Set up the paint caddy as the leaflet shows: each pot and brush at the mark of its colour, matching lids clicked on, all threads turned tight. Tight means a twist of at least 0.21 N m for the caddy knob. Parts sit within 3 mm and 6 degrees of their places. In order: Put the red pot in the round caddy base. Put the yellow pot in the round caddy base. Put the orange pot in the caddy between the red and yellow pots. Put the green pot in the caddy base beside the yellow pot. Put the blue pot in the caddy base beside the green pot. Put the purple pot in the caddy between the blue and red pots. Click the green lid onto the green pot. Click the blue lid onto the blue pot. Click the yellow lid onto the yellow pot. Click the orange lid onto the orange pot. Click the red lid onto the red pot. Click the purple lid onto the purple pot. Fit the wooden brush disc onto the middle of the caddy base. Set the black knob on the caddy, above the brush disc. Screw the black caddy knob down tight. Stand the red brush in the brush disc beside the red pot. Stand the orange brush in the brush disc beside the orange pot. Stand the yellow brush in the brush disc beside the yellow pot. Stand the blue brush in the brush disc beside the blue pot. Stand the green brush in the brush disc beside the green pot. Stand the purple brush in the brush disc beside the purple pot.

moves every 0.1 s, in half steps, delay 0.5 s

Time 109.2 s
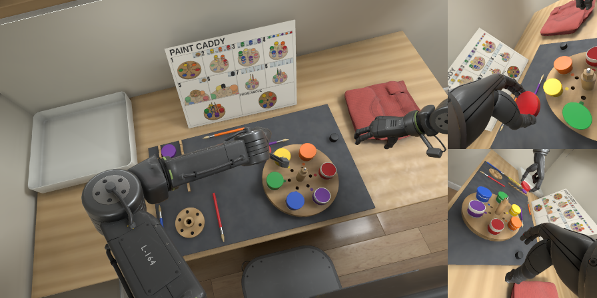C566 R590687330500600500405500530066t512500605i520579605m505579605r492534555l482533550e661623273 L514683326496599489470489405046t514488604i520429605m505430605r492465547l482465543e444613275

L618534477498510500500
L601546479498510500500
L575554484e575538502
L548558488500506500500e554540496
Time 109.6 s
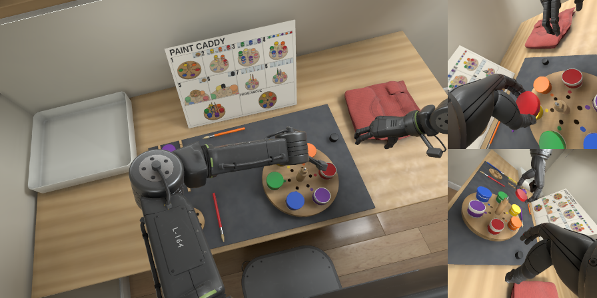C566 R591687330500600500405500530066t512500605i520579605m505579605r492534555l482533550e661623273 L536686324494599488462487408046t514488604i520429605m505430605r492465547l482465543e461617285

L524554493e531544488
L509544496e516544485
L500528498500500498500e505534487
L498514498
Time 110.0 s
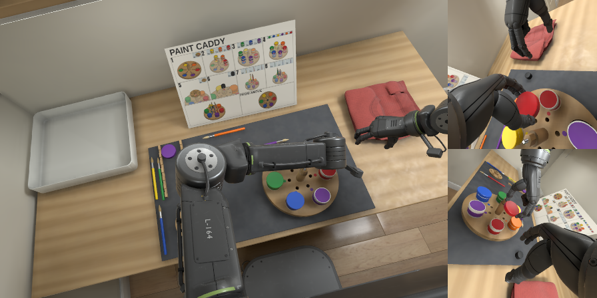C566 R591687330500600500405500530066t512500605i520579605m505579605r492534555l482533550e661623273 L557691320493599486456485411046t511488604i520430605m505430605r492464547l482465543e479623289

Lt507455481
hold
hold
hold
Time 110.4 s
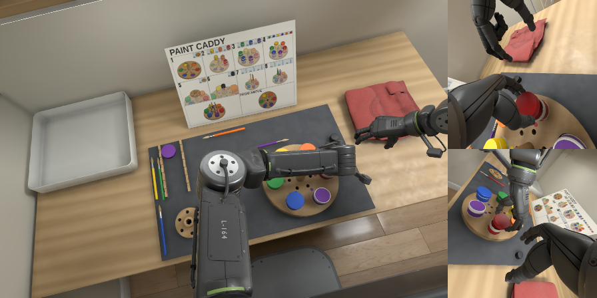C566 R591687330500600500405500530066t512500605i520579605m505579605r492534555l482533550e661623273 L564701319492599486454484413046t511488604i520430605m505430605r492464547l482465543e486630288

hold
hold
hold
hold
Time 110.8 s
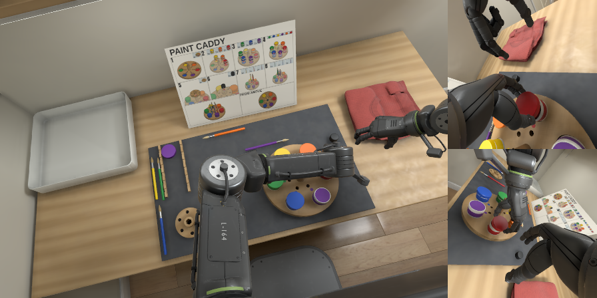C566 R591687330499600500405500530066t512500605i520579605m505579605r492534555l482533550e661623273 L564703319493599486454484412046t512488604i520430605m505430605r492464547l482465543e486633287

L497498497
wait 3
L497500497496500499500
L495502497494500499500
L497504497
L497506495
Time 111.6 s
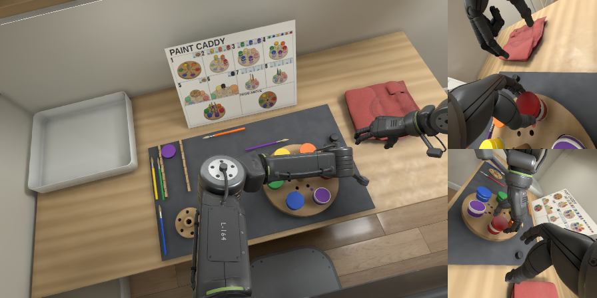C566 R591687330499600500405500530066t512500605i520579605m505579605r492534555l482533550e661623273 L564702319493599486454484412046t513488604i520430605m505430605r492464547l482465543e485632287

L495506493
L494506490
L494504490507500497500
L494504490514500493500
L496506491521500490500
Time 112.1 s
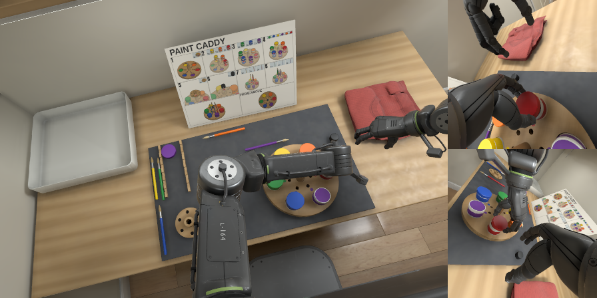C566 R591687330499600500405500530066t512500605i520579605m505579605r492534555l482533550e661623273 L563703319493598484454482413046t513488604i520430605m505430605r492464547l482465543e485633287

L498510491521500488500
L497514495516500491500
L498518498
L500520500
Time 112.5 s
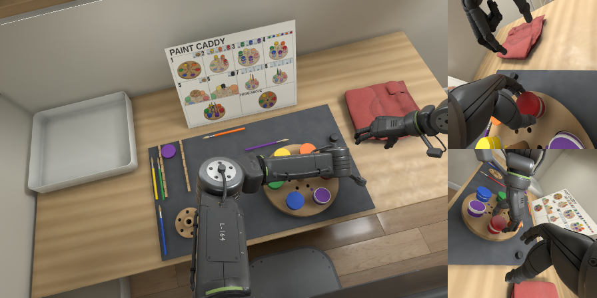C566 R591687330499600500405500530066t512500605i520579605m505579605r492534555l482533550e661623273 L563704318494599484454483413046t513488604i520430605m505430605r492464547l482465543e484634286

L498522500
L498522500
Lt505454480i498525495
L497508497
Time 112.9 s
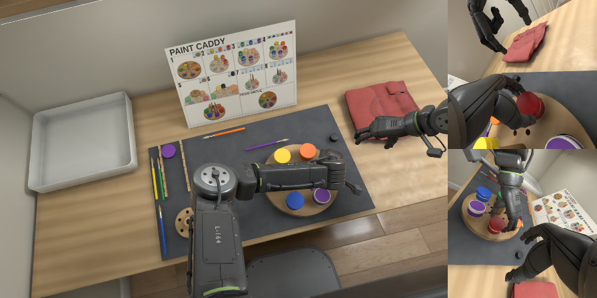C566 R591687330499600500405500530066t512500605i520579605m505579605r492534555l482533550e661623273 L562706318499600496454496412046t513488605i520430605m505430605r492464547l482465543e481637284

L497498497
L497490497e497490505
L497484497e496486507
L498484498e499488506
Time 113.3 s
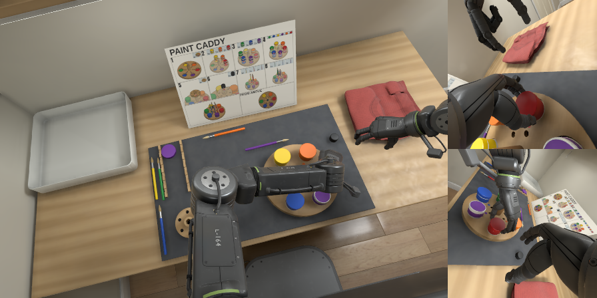C566 R590687330500600500405500530066t512500605i520579605m505579605r492534555l482533550e661623273 L563707318500600498453498412046t513489604i520430605m505431605r492464547l482465543e481638283

L498484498e499490504
hold
hold
hold
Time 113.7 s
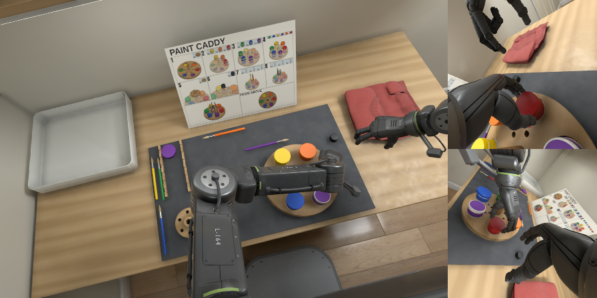C566 R591687330499600499405500530066t512500605i520579605m505579605r492534555l482533550e661623273 L563706318500600497454498411046t513489604i520430605m505431605r492464547l482465543e481638284

hold
L498504498t502474495i499513499m500512498
L498510498t500499500i500500501m500501500
L498510498t500501500i500499500m500499500
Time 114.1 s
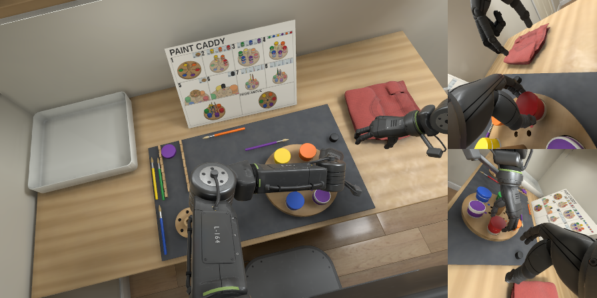C566 R591687330500600500405500530066t512500605i520579605m505579605r492534555l482533550e661623273 L563704318500600497454497411046t513489604i520430605m505431605r492464547l482465543e480636284

Lt500501500i500499500m500499500
Lt500501500i500498500m500499500
L498494498t500502500i500498500m500498500
L498482498t500509499i500492500m500491500r500500501l500501502
L498466498t500512500i500488500m500487500r500502505l501502503
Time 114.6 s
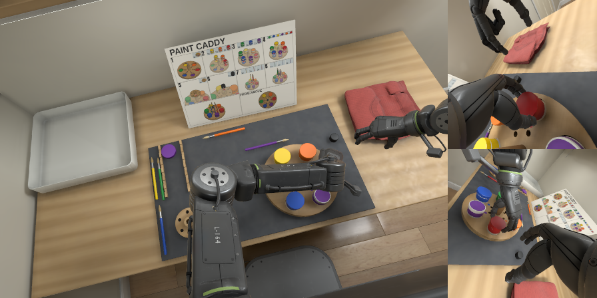C566 R591687330499600500405500530066t512500605i520579605m505579605r492534555l482533550e661623273 L563706318500600497454497411049t513491605i520429606m505429605r492464547l482465543e481637284

L492442498500496498500r500501504l501502504
L482424500500494500500i500497500m500496500e474456515
L456416507500490500500t500501500i500502500m500501500r500500502
L426420512500488500500t500499500i500504500m500503500l500500501
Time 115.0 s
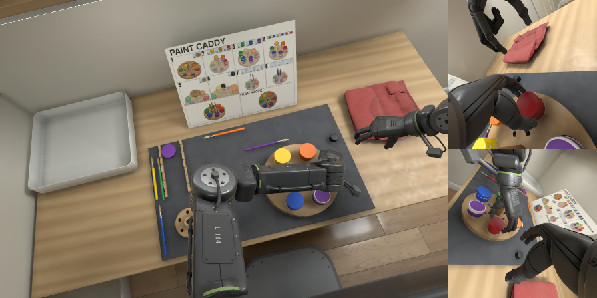C566 R591687330499600500405500530066t512500605i520579605m505579605r492534555l482533550e661623273 L563706318500600497454497411054t513493605i520426606m505427605r492464547l482465543e481637284

L398442518500486500500r500500502l500500501
L378466522500484500500l500500501e405466477
L370490522500482500500r500500502l500500501e407476467
L368506524500482502500l500500502e411484460
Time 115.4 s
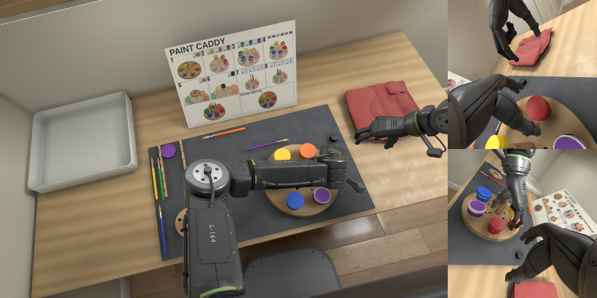C566 R591687330499600499405500530066t512500605i520579605m505579605r492534555l482533550e661623273 L561696318501600497456498410076t513504605i520415606m505415605r492465552l482467547e478633285

L370514524500480502500e418490455
L370518522500480502500r500501501e424492453
L370520522502480500500e429492449
L368520522502480500500e436492449
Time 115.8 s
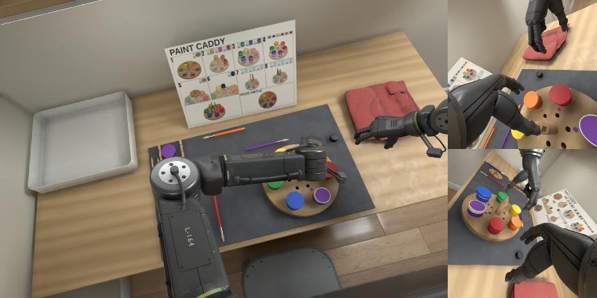C566 R590687330499600500405500530066t512500605i520579605m505579605r492534555l482533550e661623273 L544687322501600498463498407072t513503605i520419606m505418605r492465554l482467548e464626284

L368520524502478500500e441492450
L368520524502478502500
L370520524502478502500
L370520522500478502500
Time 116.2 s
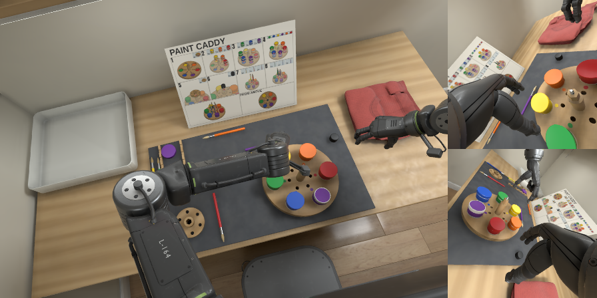C566 R591687330499600500405500530066t512500605i520579605m505579605r492534555l482533550e661623273 L522689326501600498474498403072t513503605i520419606m505418605r492466555l482467550e450624277

L370520524500478500500
L370520524502478500500e472490467
L370520524502480500500
L370520524502480502500
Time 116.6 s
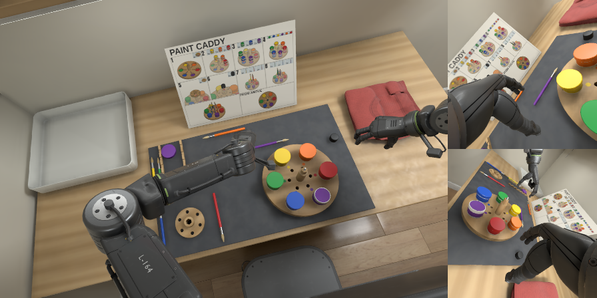C566 R590687330499600500405500530066t512500605i520579605m505579605r492534555l482533550e661623273 L502692330501600499485499401072t513503605i520419606m505418605r492466556l482467550e439622268

L368520524502480502500
L370520522502480500500
L370522522502482500500
L374524523502484500500e503500505
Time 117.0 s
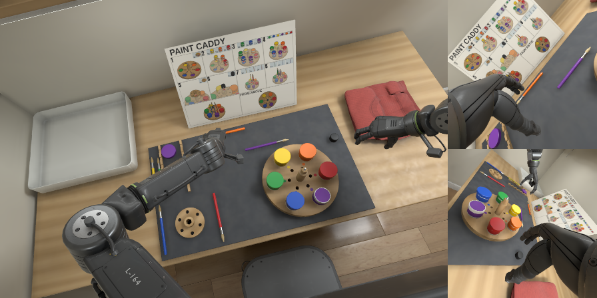C566 R590687330500600500405500530066t512500605i520579605m505579605r492534555l482533550e661623273 L477697335501600499500499400072t513503605i520419606m505418605r492466556l482467550e432621260

L383528521502486502500
L397528520502488502500
L419534515502490502500
L441536509
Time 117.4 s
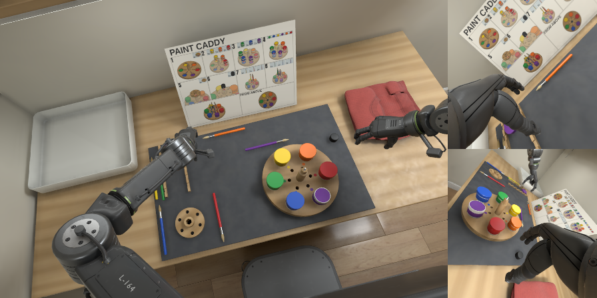C566 R590687330500600500405500530066t512500605i520579605m505579605r492534555l482533550e661623273 L454700340501600499511499401072t513503605i520419606m505418605r492466556l482467550e429620256

L466534505502496500500
L483528502
L496518501
hold
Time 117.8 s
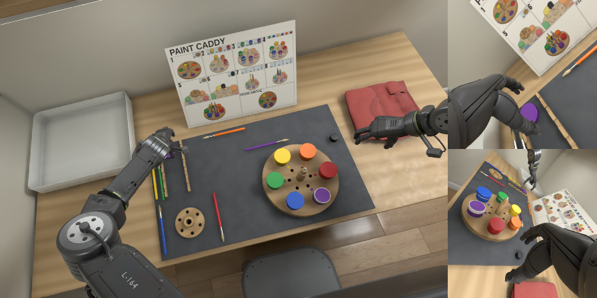C566 R590687330500600500405500530066t512500605i520579605m505579605r492534555l482533550e661623273 L435705344501600500519499402072t513503605i520419606m505418605r492466556l482467550e430621257

hold
hold
hold
hold
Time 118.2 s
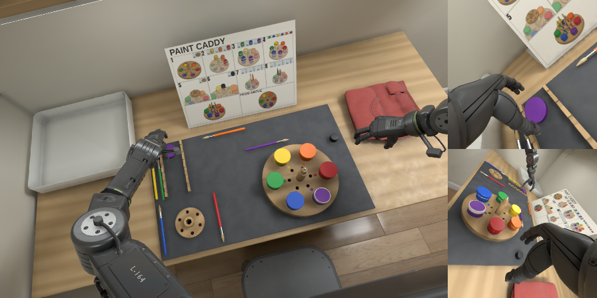C566 R590687330500600500405500530066t512500605i520579605m505579605r492534555l482533550e661623273 L429711345501600500521500402072t513503605i520419606m505418605r492466556l482467550e433625260

L503498497
hold
L503498497
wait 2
L503514497t500497500i500502500m500502500
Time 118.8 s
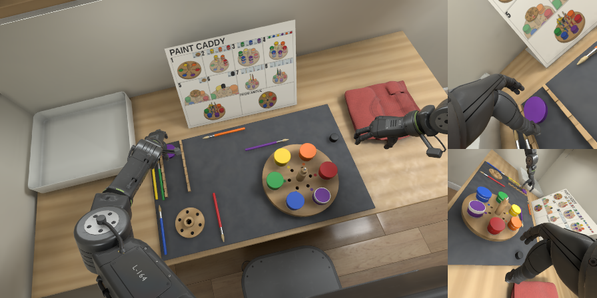C566 R590687330500600500405500530066t512500605i520579605m505579605r492534555l482533550e661623273 L429712345500600500522500402072t513503605i520419606m505418605r492466556l482467550e434625260

L503528495498500502500t500495500i500504500m500505500
L503536497
L503534497t500496500i500504500m500505500
L502524498t500496500i500504500m500505500
L501516496t500496500i500504500m500505500
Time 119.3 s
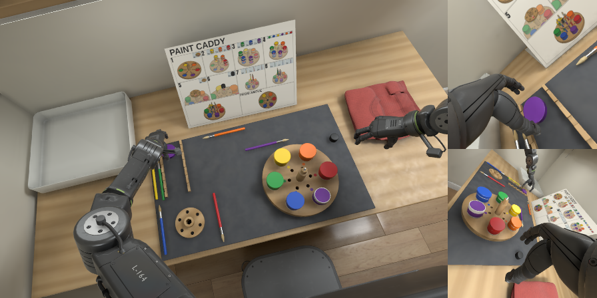C566 R590687330500600500405500530066t512500605i520579605m505579605r492534555l482533550e661623273 L429712345500600500522500402072t513503605i520419606m505418605r492466556l482467550e434625260

Lt500496500i500504500m500505500
Lt500496500i500504500m500505500
Lt500496500i500504500m500505500
Lt500501500i500504500m500501500
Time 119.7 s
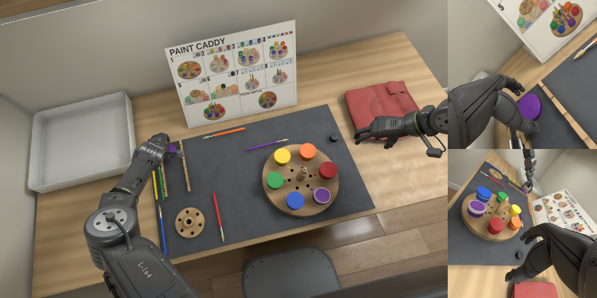C566 R590687330500600500405500530066t512500605i520579605m505579605r492534555l482533550e661623273 L429717345500600499521499402062t513498605i520423606m505423605r492466556l482467550e436629262

Li500504500
Lt500483498i499507499m500508498r500500499l500500499
Lt502463492i499514498m500517496r500500497l501500498
Lt504452483i498522496m500522493
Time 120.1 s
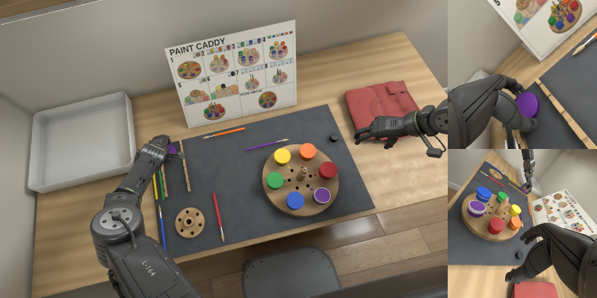C566 R590687330500600500405500530066t512500605i520579605m505579605r492534555l482533550e661623273 L429719345500600499522499402052t513493605i520428606m505429605r492466556l482467550e438630262

L500490498i498522495m500523493r500500497l501500498
L503476497t504454482i498525494m499526492l501500498
L510456494500502500500r500500498l500500498e477466491
L525436489500506500500t505454481r500500498l500500498
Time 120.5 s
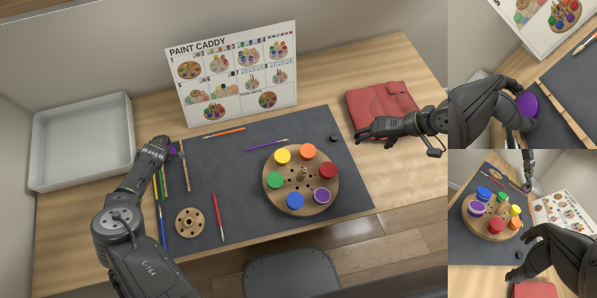C566 R590687330500600500405500530066t512500605i520579605m505579605r492534555l482533550e661623273 L429719345500600499522499402048t513492604i520431605m505431605r492466555l482467550e438630262

L550428478498510500500
L577428468498514500500r500500498l500500498
L601436461496518499500
L616448456496520499500
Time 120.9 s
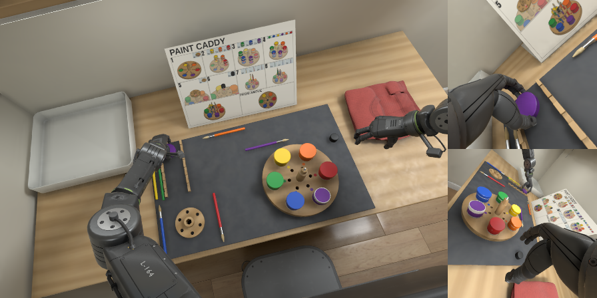C566 R590687330500600499405500530066t512500605i520579605m505579605r492534555l482533550e661623273 L430717345500600499521499402046t513490605i521432605m505431605r492467552l483467547e437630262

L625460454496522499500i497525494r500499499l500499499
L627468452496524501500e496488499
L627472452494524501500e502490509
L627474452494524501500e508492518
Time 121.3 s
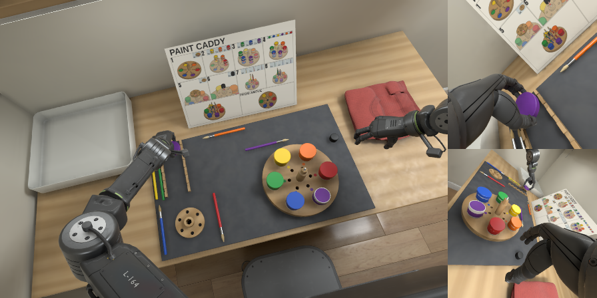C566 R590687330500600499405500530066t512500605i520579605m505579605r492534555l482533550e661623273 L438706341499600499516499401046t513490605i521432605m504431605r492467549l482467545e430622257

L627476452494526499500r499499499l500499499e513496523
L629474453494528499500
L630476451494528499500
L628476450494528501500
